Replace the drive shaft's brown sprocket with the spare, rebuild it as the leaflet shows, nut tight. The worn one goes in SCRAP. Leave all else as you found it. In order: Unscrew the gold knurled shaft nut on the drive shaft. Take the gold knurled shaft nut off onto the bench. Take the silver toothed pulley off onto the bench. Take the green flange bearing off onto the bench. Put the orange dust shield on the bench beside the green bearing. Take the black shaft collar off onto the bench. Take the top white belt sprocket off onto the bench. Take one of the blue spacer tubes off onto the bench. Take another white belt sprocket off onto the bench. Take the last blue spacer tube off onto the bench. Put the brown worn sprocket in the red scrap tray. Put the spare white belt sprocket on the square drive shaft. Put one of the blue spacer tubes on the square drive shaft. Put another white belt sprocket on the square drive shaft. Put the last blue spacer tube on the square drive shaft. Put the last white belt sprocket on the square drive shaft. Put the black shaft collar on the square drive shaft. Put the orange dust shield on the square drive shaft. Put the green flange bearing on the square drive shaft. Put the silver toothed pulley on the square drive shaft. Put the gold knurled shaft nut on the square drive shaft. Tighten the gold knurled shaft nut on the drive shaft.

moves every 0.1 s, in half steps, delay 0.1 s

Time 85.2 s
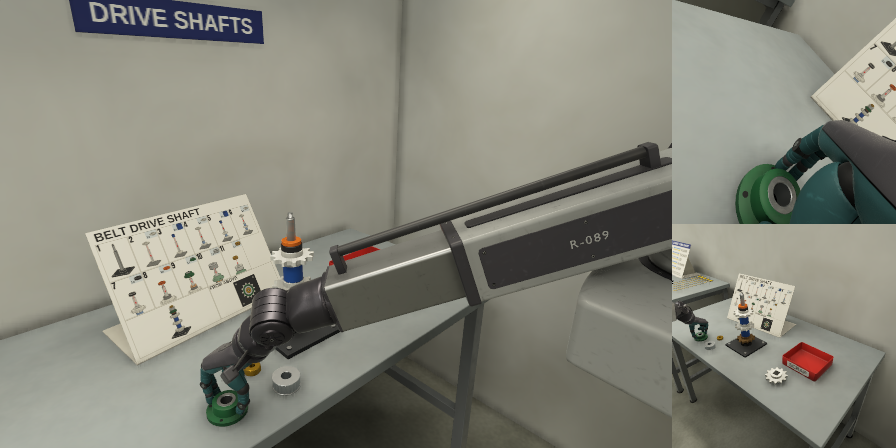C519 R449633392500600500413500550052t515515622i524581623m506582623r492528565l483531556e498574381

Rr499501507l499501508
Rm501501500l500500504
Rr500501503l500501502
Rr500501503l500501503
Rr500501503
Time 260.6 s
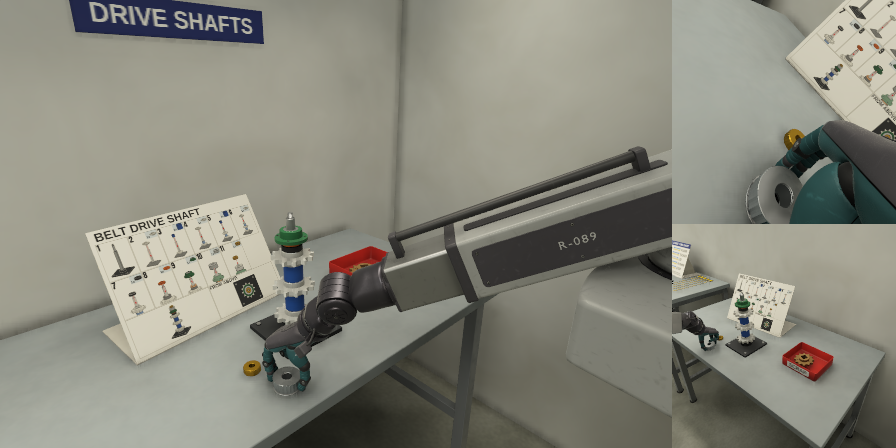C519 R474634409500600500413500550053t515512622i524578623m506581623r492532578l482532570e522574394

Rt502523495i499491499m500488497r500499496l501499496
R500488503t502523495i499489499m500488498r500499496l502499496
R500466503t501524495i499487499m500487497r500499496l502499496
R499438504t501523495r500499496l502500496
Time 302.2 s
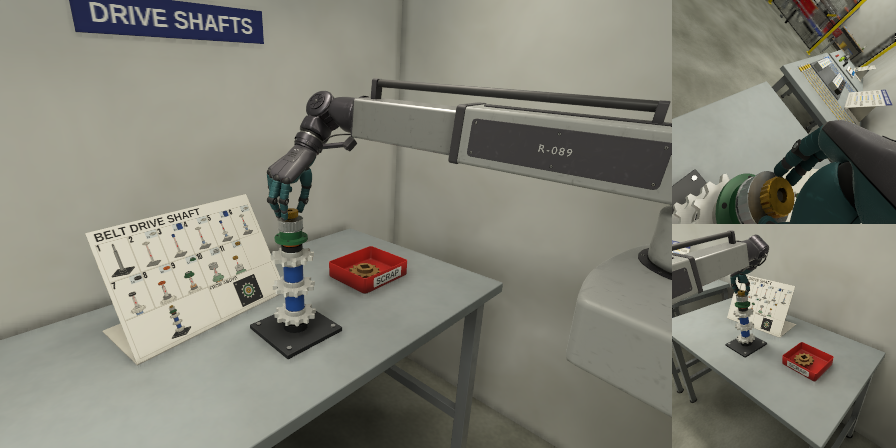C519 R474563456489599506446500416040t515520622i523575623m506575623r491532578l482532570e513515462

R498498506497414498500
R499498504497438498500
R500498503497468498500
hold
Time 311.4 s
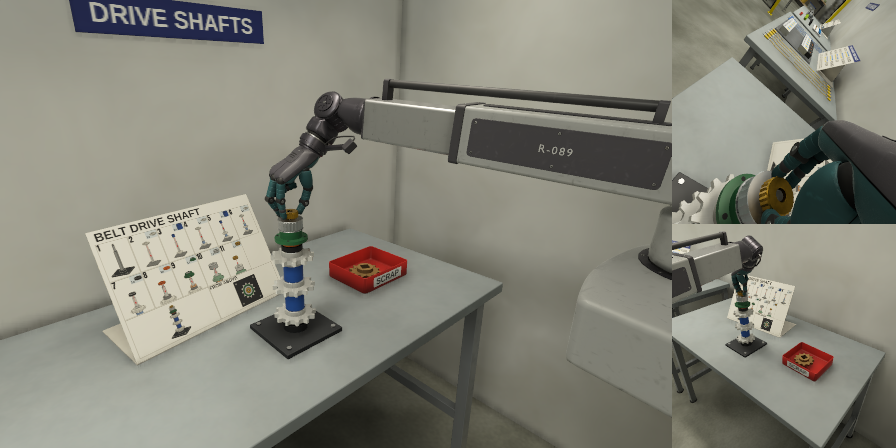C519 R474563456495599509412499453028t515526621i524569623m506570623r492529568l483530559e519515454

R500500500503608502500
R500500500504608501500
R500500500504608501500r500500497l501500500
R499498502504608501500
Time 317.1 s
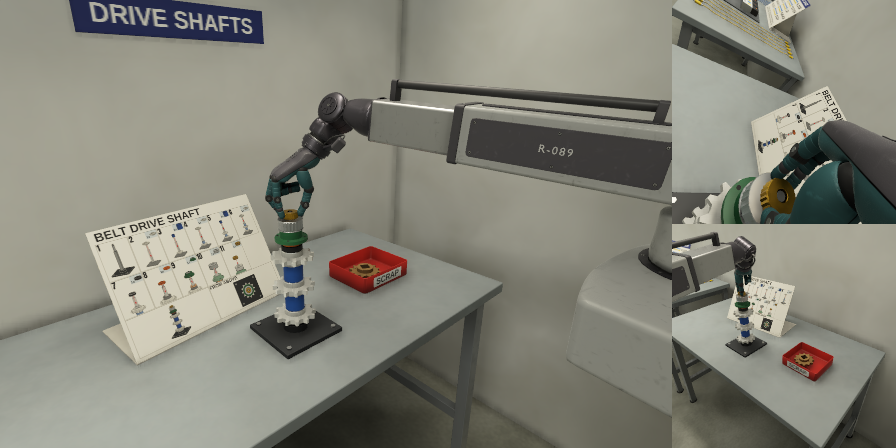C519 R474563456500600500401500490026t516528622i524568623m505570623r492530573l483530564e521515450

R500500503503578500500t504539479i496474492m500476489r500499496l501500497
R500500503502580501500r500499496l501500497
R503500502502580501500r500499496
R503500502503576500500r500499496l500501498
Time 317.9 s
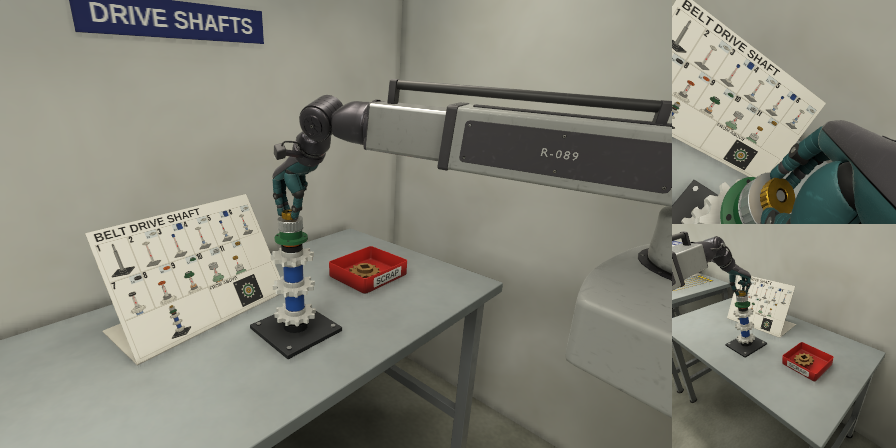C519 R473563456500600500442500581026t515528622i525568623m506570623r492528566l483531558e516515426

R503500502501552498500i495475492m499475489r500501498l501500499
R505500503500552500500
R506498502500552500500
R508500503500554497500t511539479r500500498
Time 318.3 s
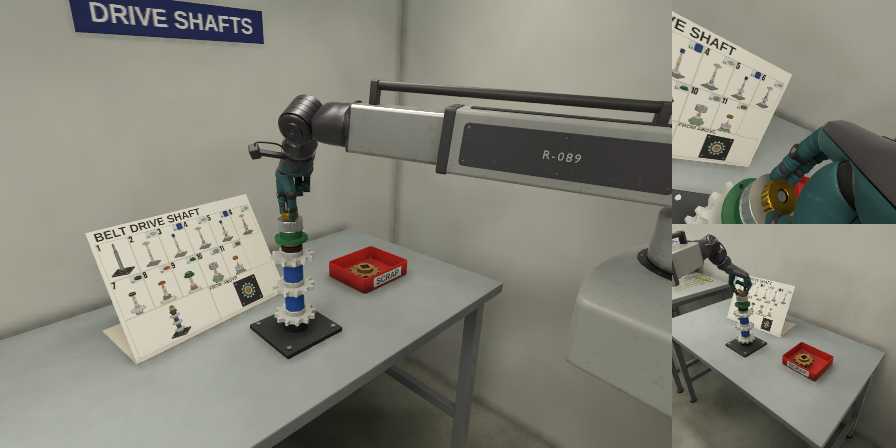C519 R473564456499600500476500597026t510528621i525567623m507571623r492529565l483531557e508516421

R509500501500554497500
R510498500500554497500
R510498500500554497500t514539479m497473488
R511498498500550497500
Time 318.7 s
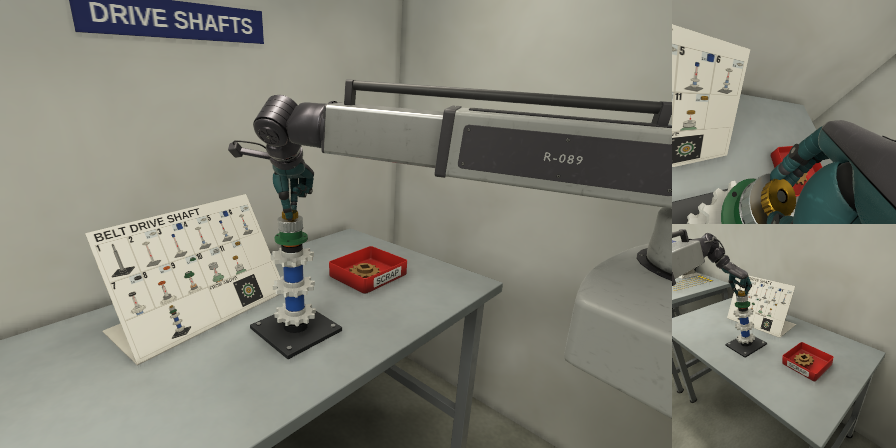C519 R472564456499600501514499599026t508528621i525566623m508571624r492529564l483531556e498515420

R510498497498534499500t516540478
hold
Rt519540478i495475492m500476489
hold
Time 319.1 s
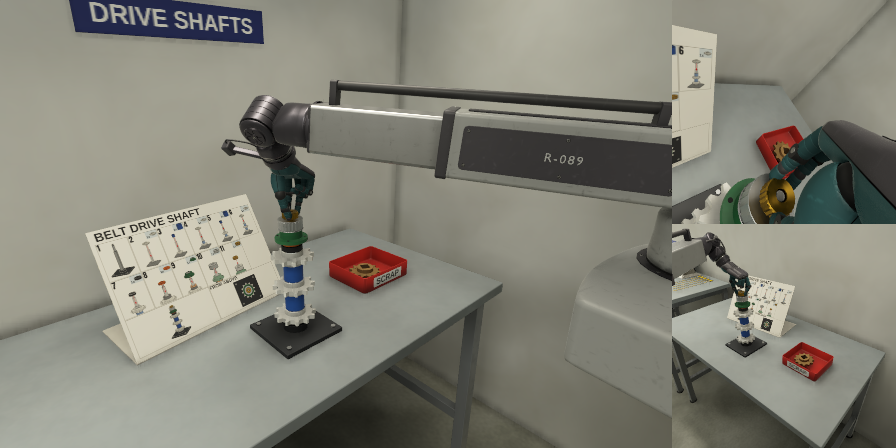C519 R473564456500600501531499595024t507528621i527566623m506569623r492529564l483531556e492515420

R508498499t516531486i495481494m499481492l500500501
Rt504511497i496493499m498493498r500500499l500500501
Rt498500500i498501500m498500500r501500500l501500500
Rt498499500m499501500r500500501l501500500
Ri498501500m499501500r499500500
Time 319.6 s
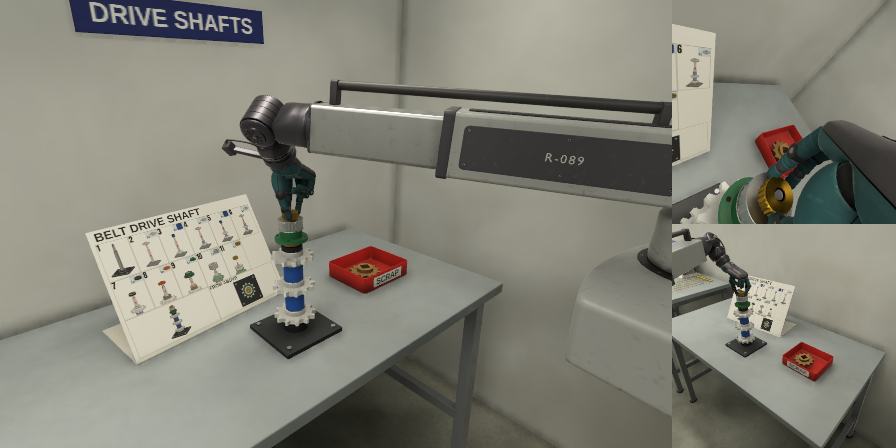C519 R473564456500600501532499595026t508527621i529567623m506570624r493529564l483530556e492515421

Rt500500499i498500500m499501500r499500500
Rt500498499i498501500m500503500
Rt502493500i498504500m500506500r500500503l500500502
Rt505491501i497508499m501509500l499501508
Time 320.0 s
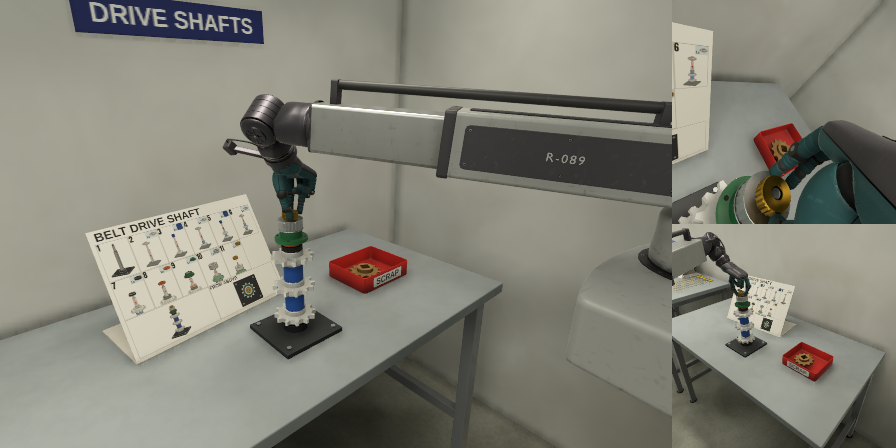C519 R474563456500600500533500595030t507526621i527571624m505572624r492528564l483530556e492515421

Rt506490501i497511498m501510499r499502509l499500507
Rt505491500i498511499m501511499l500501510
Rt503490500i499510500m500511499r499501504
Rt502490500i500506501m500511500r500501503l500502504
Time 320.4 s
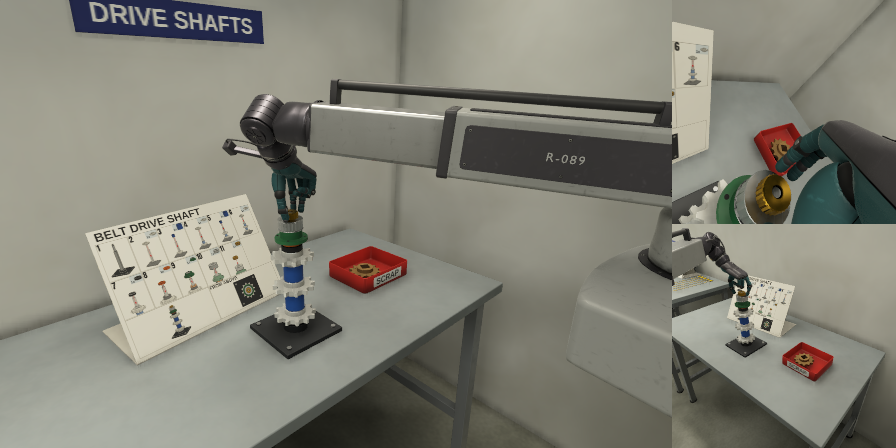C519 R474563456500600500533500595052t513515622i524582622m506583623r492530572l482531564e492515421

Rt501489500i500509499m500511500r500501503l500502504
Rt501489500i500510498m500511500r500501503l500501502
Rt500489500i500511497m500511500l500501502
Rt500488500i500511497m500508500l500500502
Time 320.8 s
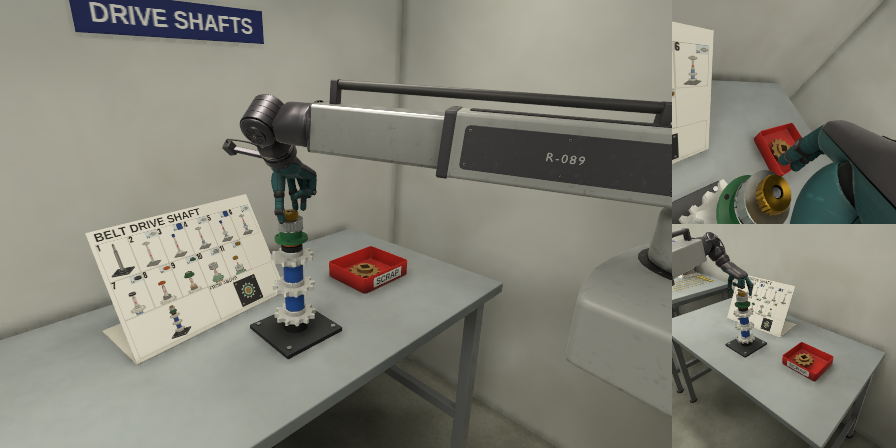C519 R474563456500600500533500595077t515503622i524593622m506597623r492531577l482532569e492515421

Rt500491500
hold
hold
hold
hold
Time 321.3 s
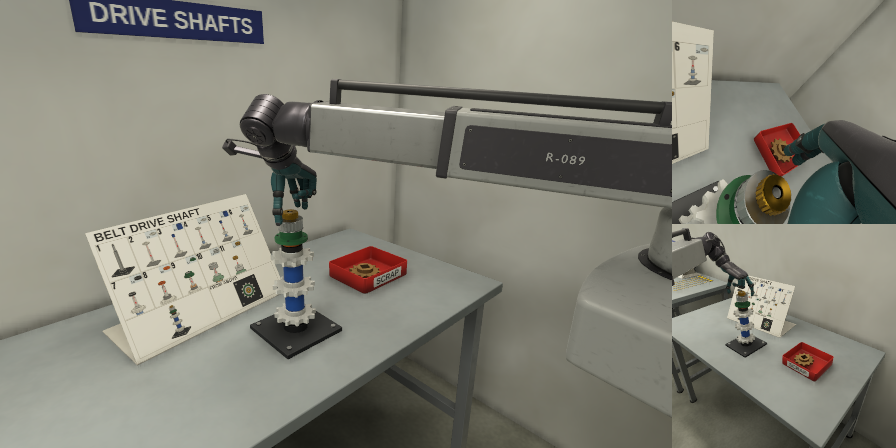C519 R474563456500600500533500595093t515491622i524604619m506605623r492531578l482532571e492515421

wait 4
R500496503
R502480501
R502460504
R506444512500494500500
R516438526500488500500
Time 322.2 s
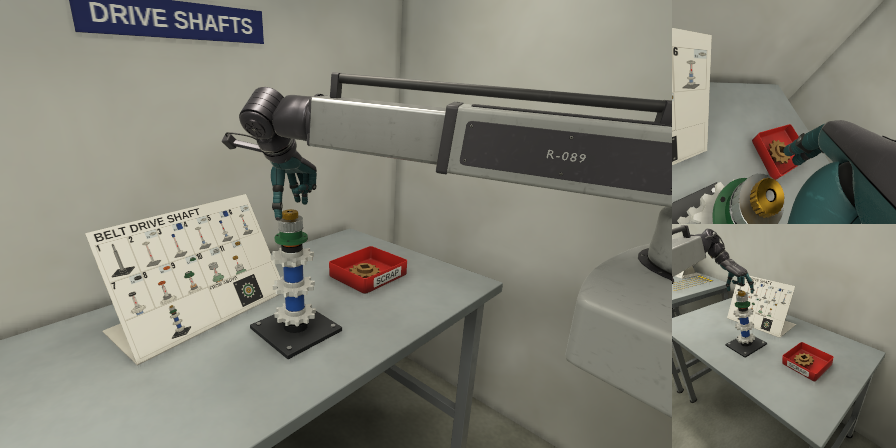C519 R474558456500600500532500595093t515491622i524604619m506605623r492531578l482532571e493509421

R536448553500474500500
R554462580500458500500
R567470596500448500500
R571472604500444500500
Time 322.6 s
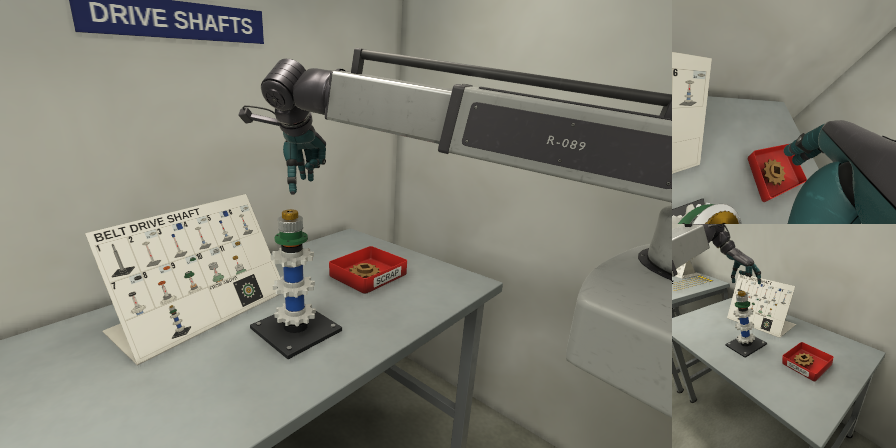C519 R481548466500600500514500599093t515490622i524604619m506605623r492531578l482532571e503502429

R573472608500442500500
R573470608500442500500
R574470606500442500500
R572474603499444502500
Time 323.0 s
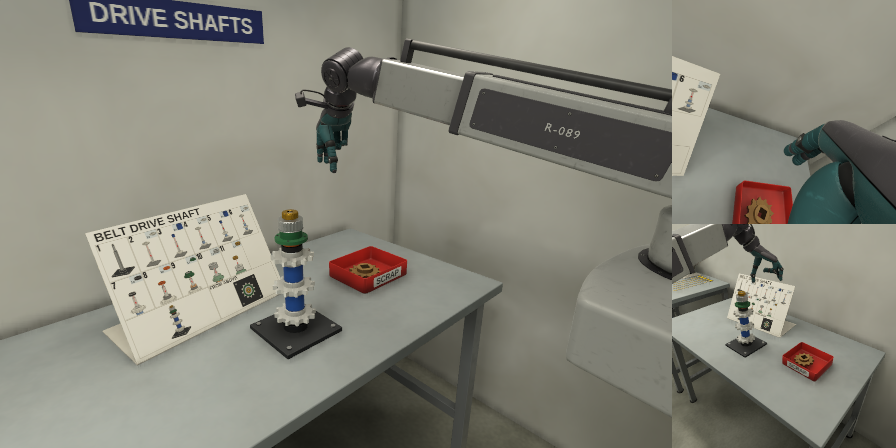C519 R495542487501600499472501596093t515490622i524604619m506605623r492531578l482532571e526497448

R561476590500454503500
R548482571502464501500
R532488548500476500500
R519494528500486500500
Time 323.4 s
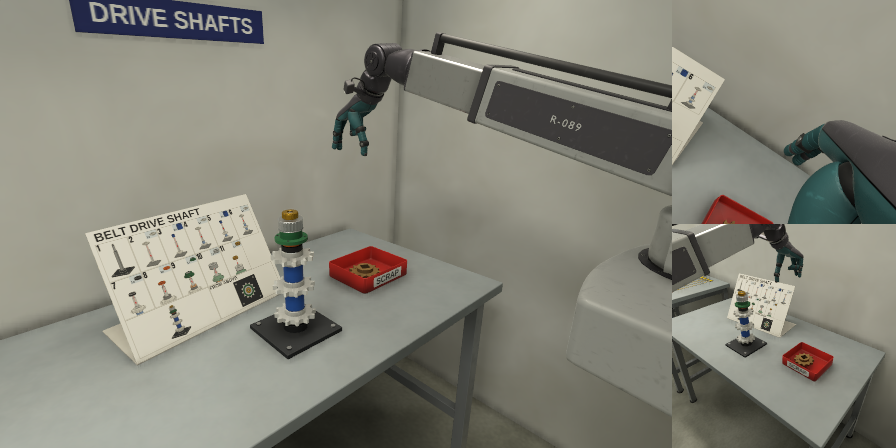C519 R508537506501600500441500581093t515490622i524604619m506605623r492531578l482532571e543493468

R510496514
hold
hold
hold
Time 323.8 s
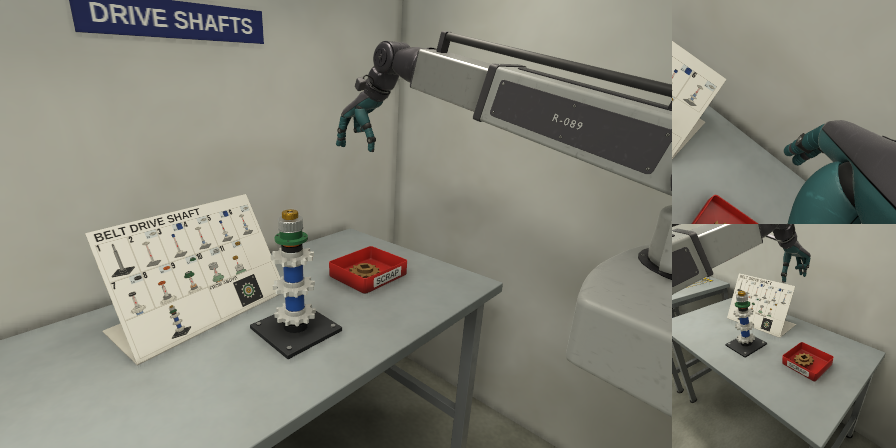C519 R511535510501600500436500577093t515490622i524604619m506605623r492531578l482532571e546492472

hold
hold
R499504502
hold
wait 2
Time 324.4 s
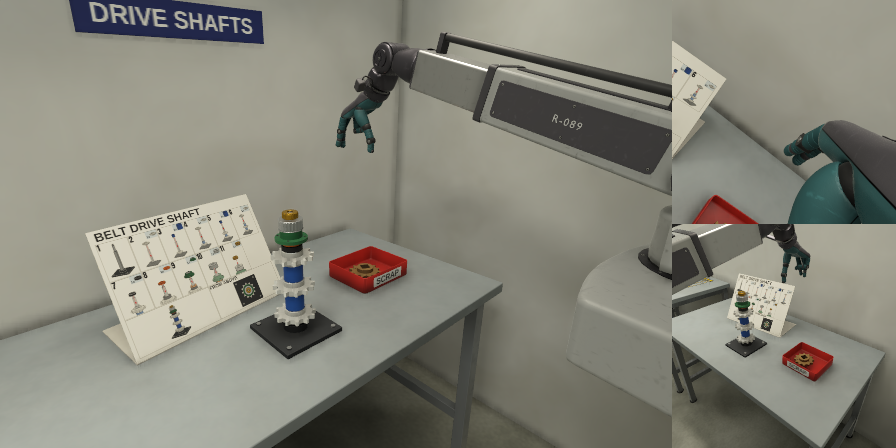C519 R510536510501600500436500577093t515490622i524604619m506605623r492531578l482532571e546492472

hold
hold
hold
hold
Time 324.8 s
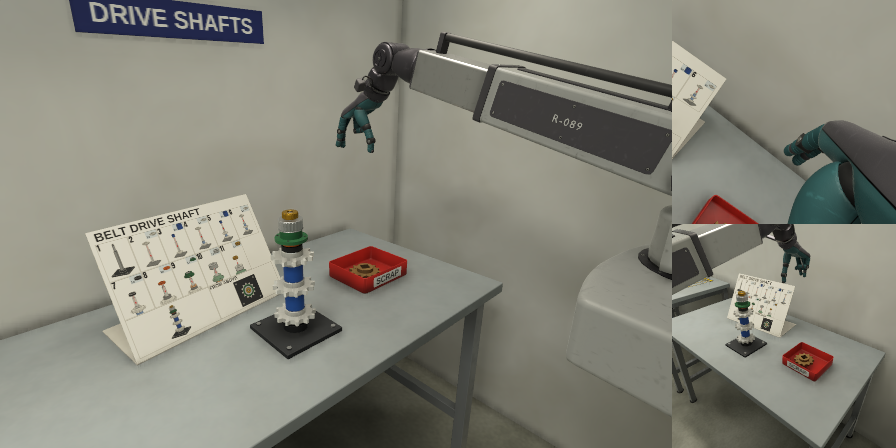C519 R510536510501600500436500577093t515490622i524604619m506605623r492531578l482532571e546492472

hold
hold
hold
hold
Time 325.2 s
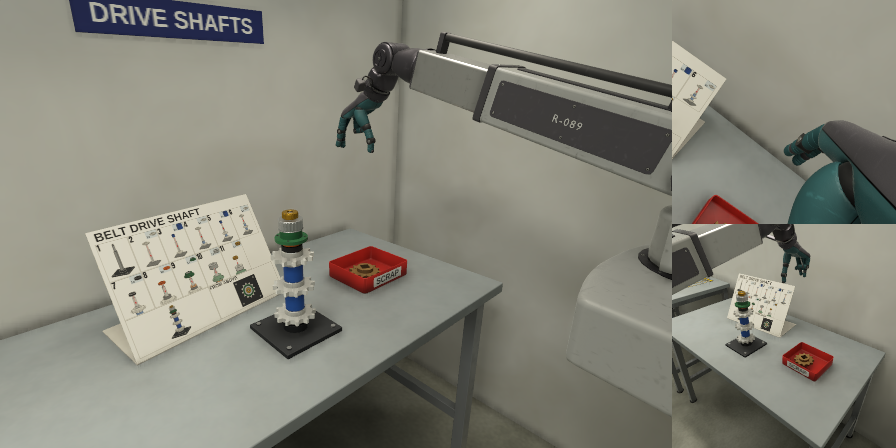C519 R510536510501600500436500577093t515490622i524604619m506605623r492531578l482532571e546492472

done
